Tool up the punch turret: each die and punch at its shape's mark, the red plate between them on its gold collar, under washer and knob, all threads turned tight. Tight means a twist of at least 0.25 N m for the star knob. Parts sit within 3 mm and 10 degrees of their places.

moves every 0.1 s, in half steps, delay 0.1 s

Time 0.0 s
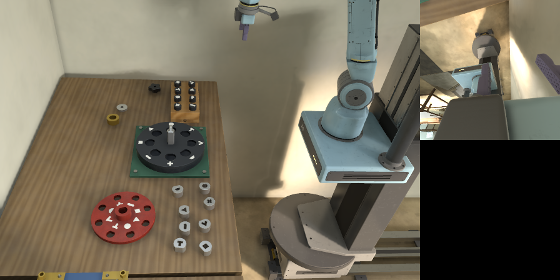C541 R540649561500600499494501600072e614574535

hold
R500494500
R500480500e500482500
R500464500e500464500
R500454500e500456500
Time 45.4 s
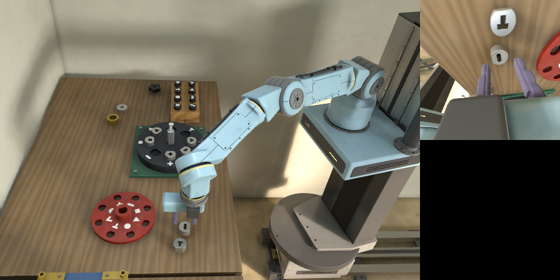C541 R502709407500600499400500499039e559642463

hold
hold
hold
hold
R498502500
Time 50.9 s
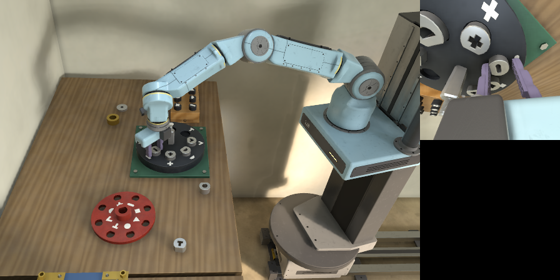C541 R473708477500600499433500426036e543630511

R507462474502494502500
R516468443504488506503
R525484411506480508500
R530496391508476510500e518496435
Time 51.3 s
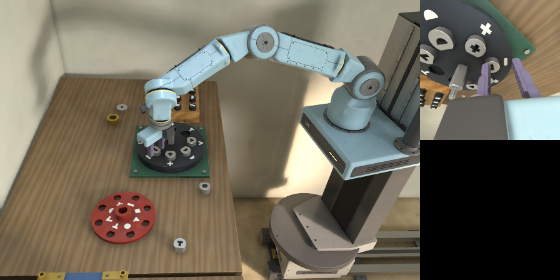C541 R477701465496600502440499420039e545625504

R534502383508474512500
R534500379506472512500
R534500375506472512500
R534500377504474514500
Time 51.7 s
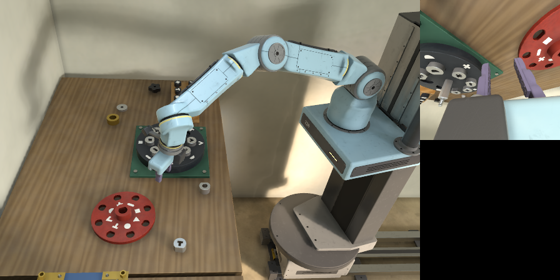C541 R484701439487599506458500409039e550627487

R534498379504474514500
R532500379504474514500
R532506377504472514500
R530512389502476512500
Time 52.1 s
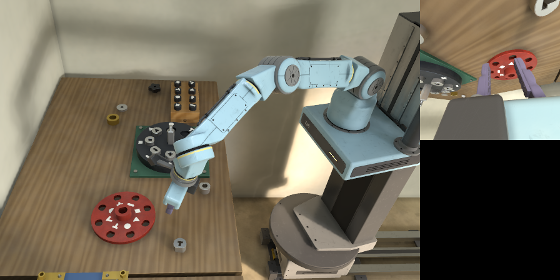C541 R491702412476597505477500403039e558634468

R525522411500480510500
R516530439500486508500
R507530468
R502522490
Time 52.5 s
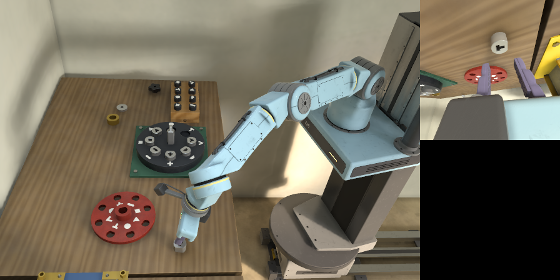C541 R495707398470595503487499401039e563645457

R500514498
hold
R500502500
hold
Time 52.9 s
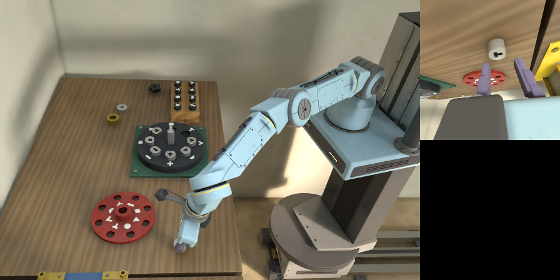C541 R495709398470595503487499401039e564646457

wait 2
R500502502500498500500
R500506504
R500514504
R500522502
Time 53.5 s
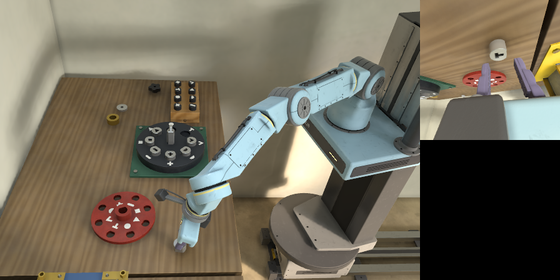C541 R495710398470595503488499401039e563646458

R500526500
R500522498
R500516498
R500510498500500500461
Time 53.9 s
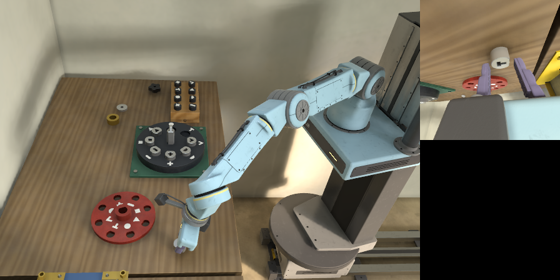C541 R495715398470595503488499401039e563649457

hold
hold
hold
hold
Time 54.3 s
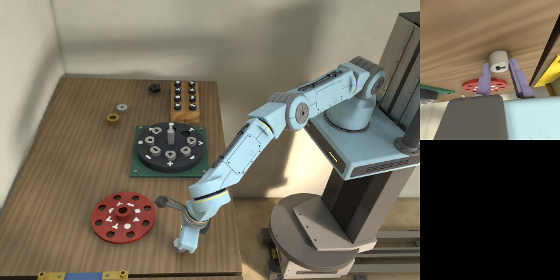C541 R495716398470595503488499401030e563650457

hold
R500498500
R500488502
R500474510500502500500
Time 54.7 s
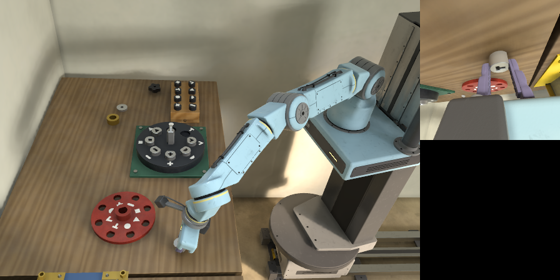C541 R495716398470595503488499401029e563649457

R499448530500506500500
R500428552500508500500e482402551
R500430574500512500500e480394569
R501448596500516500500
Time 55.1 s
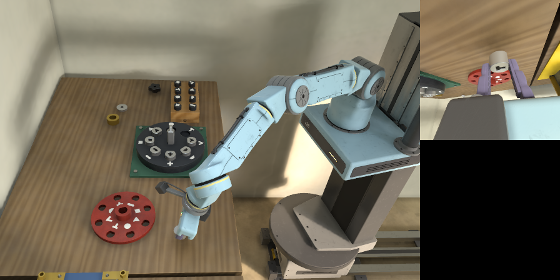C541 R495704406469595505483499401029e560630467

R500466610500518498500
R500480624500520498500
R500494632500522498500
R503500636500524500500
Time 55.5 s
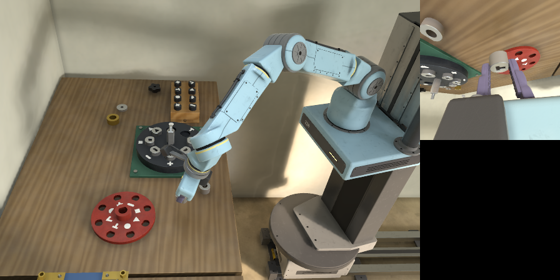C541 R495697431471595509470500405029e558612485

R503500638500524500500
R503498638500524498500
R500498634500524498500
R500500632500522500500e505466576
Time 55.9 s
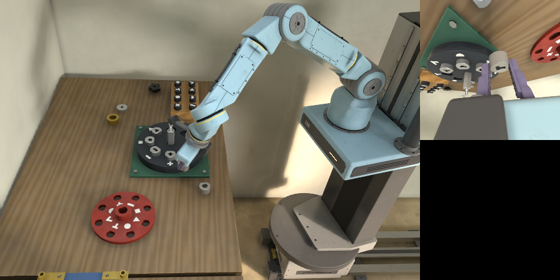C541 R495697461473595514453499412029e559601502

R503500634500522500500
R502500634500522500500
R502502622500522500500
R501510598500518498500
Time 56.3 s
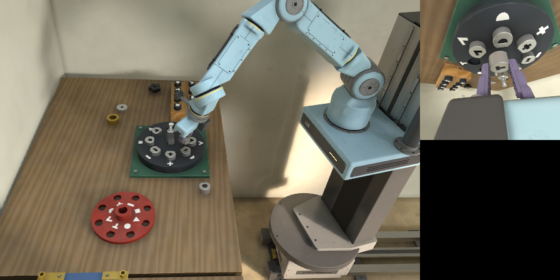C541 R496698490476595518439499421029e560595517

R500520568500512498500
R499526534
R500524512
R500516500
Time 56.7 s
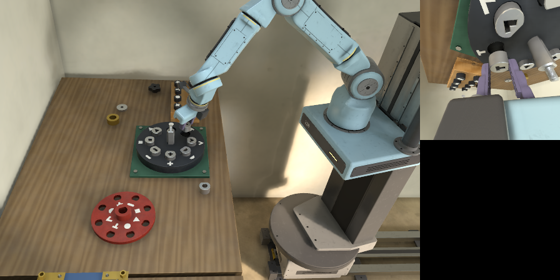C541 R496702503478596520433500426029e559597521

R500508500
R500502500
hold
hold
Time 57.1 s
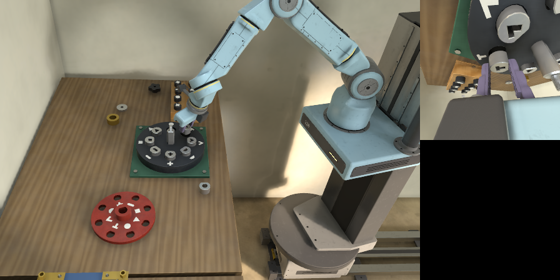C541 R496704503478595520433500426029e558597520

R500502500500502502500
R498506502
R498514502500502500500
R500520500
R500518498
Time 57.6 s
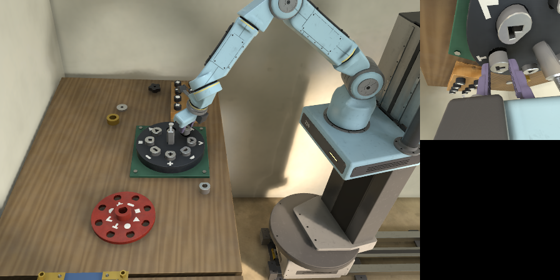C541 R496706503478595520432500427030e557599520

R500512500
R500506500
hold
hold
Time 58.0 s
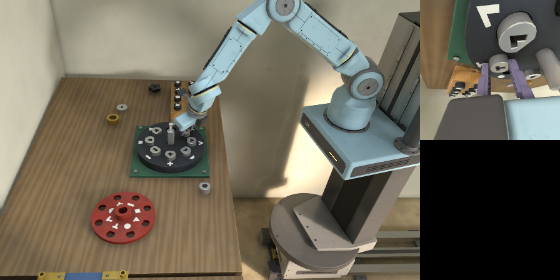C541 R496708503477595520432499427029e556600519

R500502500500500500510
R500502500500500500506
R500500500
hold
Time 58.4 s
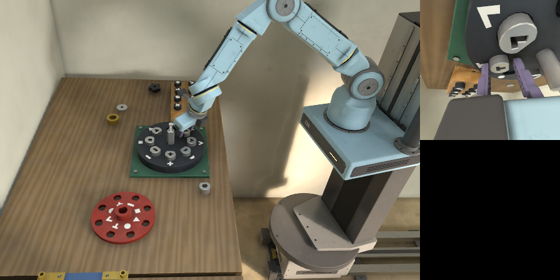C541 R496709503477595520432499427036e556600519

R500492500
R502482500
R506470490500496498500
R509462470498488496500
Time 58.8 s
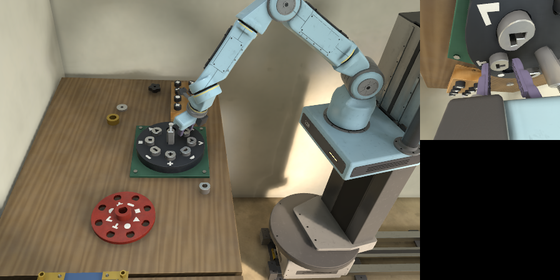C541 R496706503478595520432500426036e558598520

R514468437494474492503
R523486405492460486500
R530498383491452484500
R534502375491448482500
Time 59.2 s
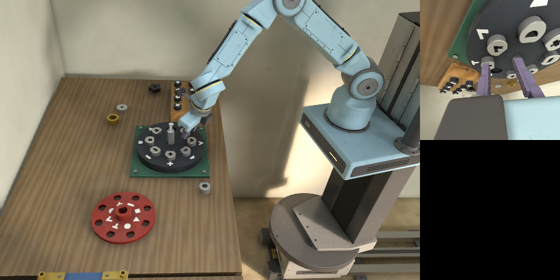C541 R500701487481598511451500413039e559597518

R536506373491446480500
R534510375493446480500e473546467
R530518385497452482500e473554457
R525528407499460484500
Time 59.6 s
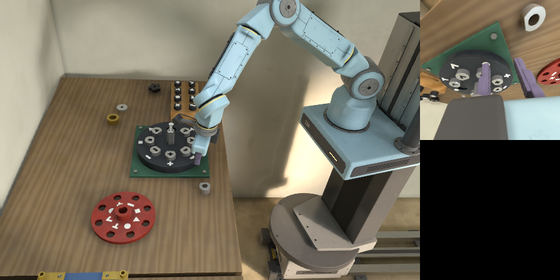C541 R508702459493600500489499401039e553607510

R518532435500472488500
R509530468500486494500
R504524490
R502516498
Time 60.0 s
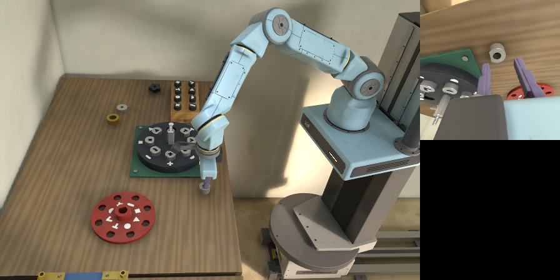C541 R511709448501600500507500400039e550614504

R500506500
hold
hold
hold
R500502504500508500500
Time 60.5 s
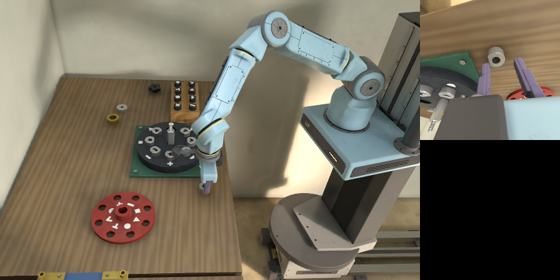C541 R511710447501600500507500400039e550615504

R498506506500516500500
R498512506500518500500
R500520504500516500500
R500522502
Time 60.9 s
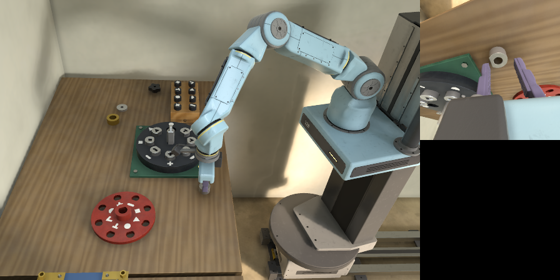C541 R511713449501600500495500400039e550615504

R500520500
R500514498
R500510498500500500461
hold
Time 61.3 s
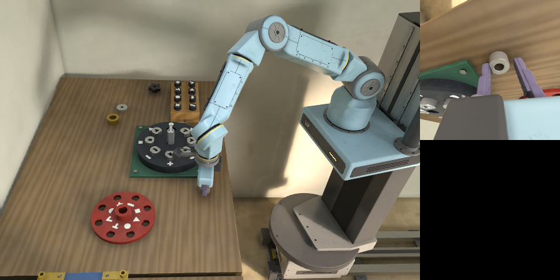C541 R511716448501600500494500400038e549617503

hold
hold
hold
hold
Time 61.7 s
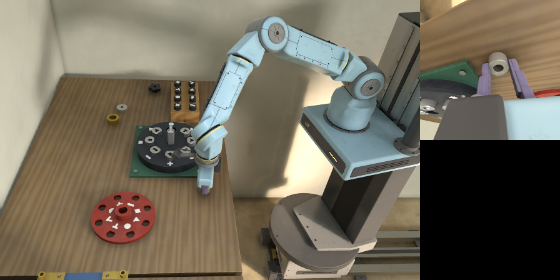C541 R511716448501600500494500400030e549618503

R500498500
R500490500
R500476500
R500444500
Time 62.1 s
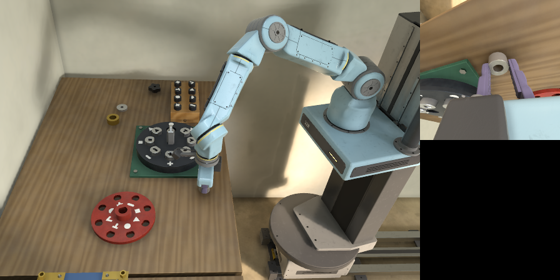C541 R511714448501600500494500400030e549616503

R500412500
R500388502500504500500
R496384506500512500500
R489404518500534500500
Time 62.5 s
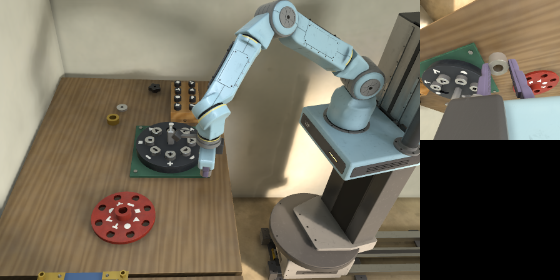C541 R511692449500600499490499401030e556604506

R479434535500560500500
R470466551500584500500
R464488561500600500500e503488522
R464498565500606500500
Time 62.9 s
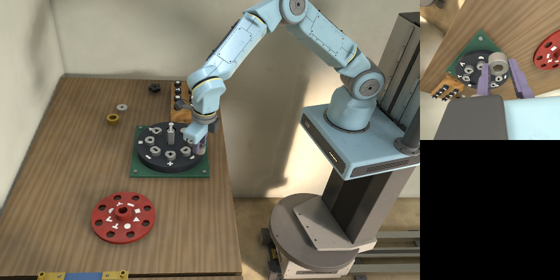C541 R505682459500600499436499423030e559598510

R464500565500608500500
R464498565502608500500
R462500565502610500500
R462500565500608500500
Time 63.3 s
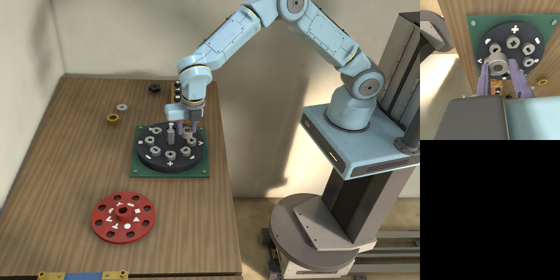C541 R497683473501600499400501494030e559597512

R464500565500610500500
R464504565502610500500
R464512565502608500500
R462522563500606502500
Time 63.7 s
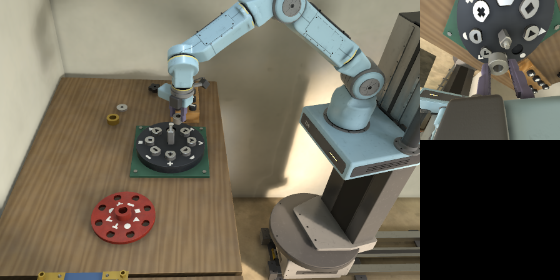C541 R489684488501600499428501570030e558598513

R464530563500604502500
R470536553502590500500
R477538541500570500500
R487538522500540500500
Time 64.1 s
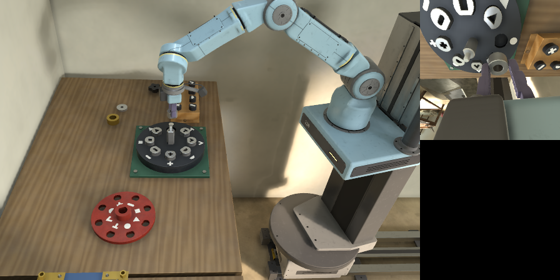C541 R482691499500600499487501599030e554604514

R496538510500516500500
R500540502
R500540500
R500534500
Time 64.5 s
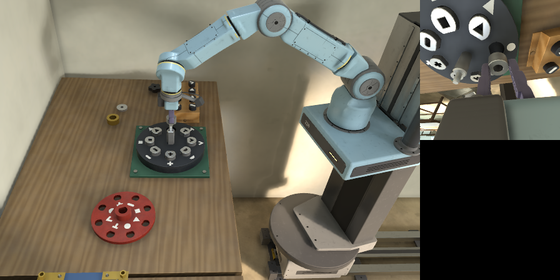C541 R481700500500600499495501600030e551609514

R502530500
R500518500e494510506
R500508500
hold
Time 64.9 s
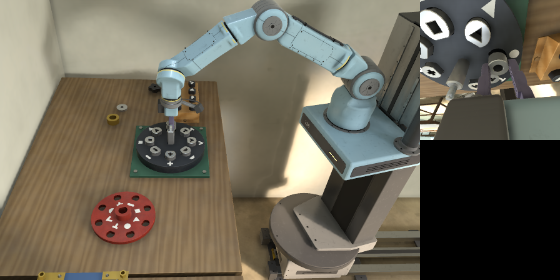C541 R481705500500600499494501600030e550611514

hold
hold
R500502500500502500500
R500506500
R500514502
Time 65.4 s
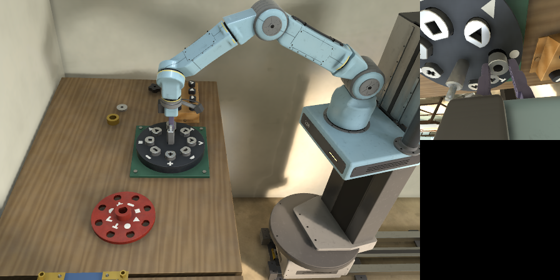C541 R481705500500600499495501600030e550612514

R500520502
R500518500
R502512500
R502504500
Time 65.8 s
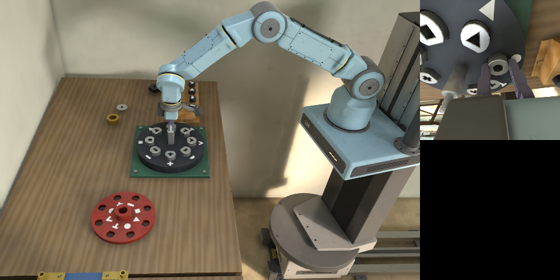C541 R481709501500600499495501600030e549613514

hold
hold
R502502500500500498510
R502502500500500498506
hold
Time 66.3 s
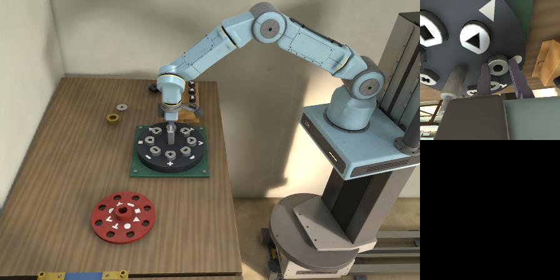C541 R481709501500600499495501600032e549614514

hold
R498494500
R498484498
R498470500500492498500
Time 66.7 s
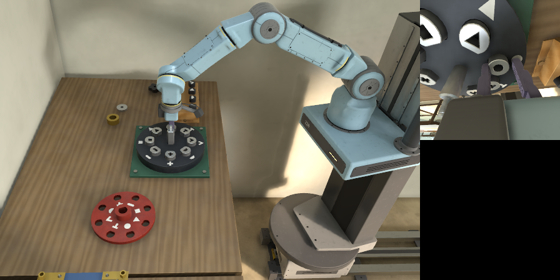C541 R481708501501600499495501600036e549613514

R494460506502478494500
R487466516504458490517
R481486525505436484500
R479498531507424480500e470556515
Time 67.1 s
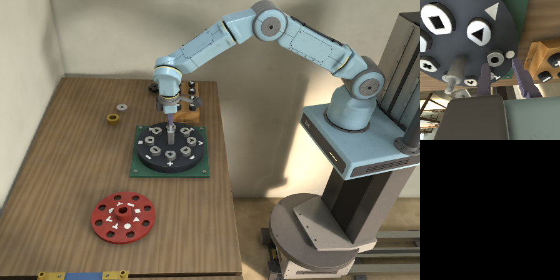C541 R479701503506600502472500596043e548616516

R477500535511420480500
R473498537515416481500
R465500535519412483500
R457500537522410485500
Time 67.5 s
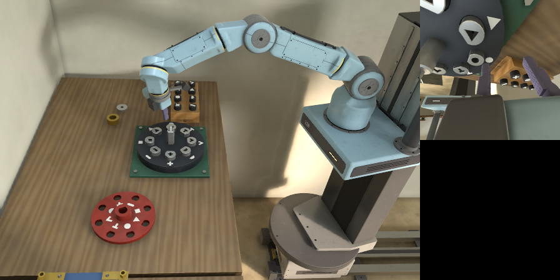C541 R474701510515597518421500562053e543628515

R443498540524406489500
R429498540526402495500
R413500541528398501500
R401498537528396505500
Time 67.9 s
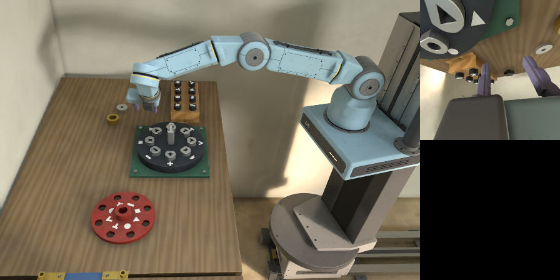C541 R461701519498591542400500495053e540638512

R393500532526398511500
R389508528523398515500
R401518523517410517500
R423528517511428518500
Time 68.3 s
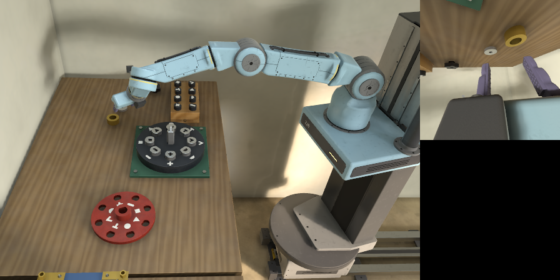C541 R438702527458580542431501428053e539644517

R448528508506452514500
R474528503502476508500
R490522498
R498512500
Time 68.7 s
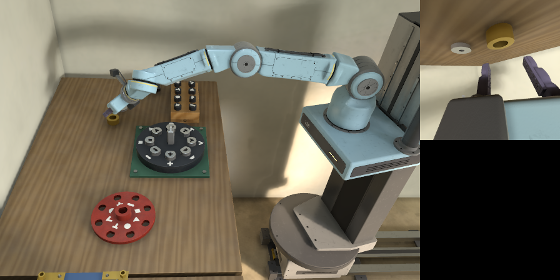C541 R429708529441575530455500411053e538649522

R500504500
hold
hold
hold
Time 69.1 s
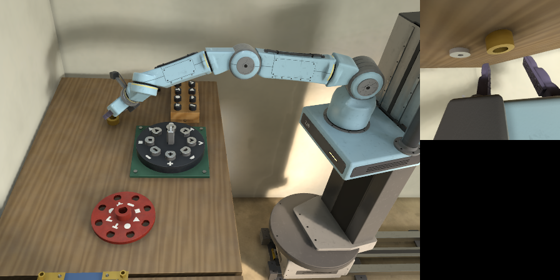C541 R429709529440575530455500411053e538650522

R502502502
R502506504
R502516504
R502524502
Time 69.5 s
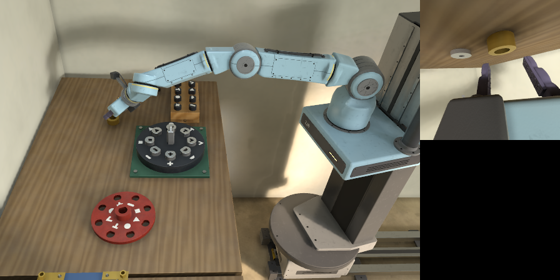C541 R429710529440574530455500411053e538650522

R502528500
R500526498
R500520496
R498508498500500500460
